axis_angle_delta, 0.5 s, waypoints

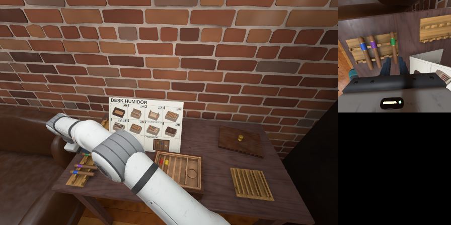R 308 697 103, 20 2 -98, 97 13 20, 22. Base. Camera 5 175 707, 74 22 -64, 29 -96 0

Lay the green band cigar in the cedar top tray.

position: 0.3 1.4 -2.2; rotation: 0.05 -0.19 0.98 2.5
base: 0.0 0.0 0.0
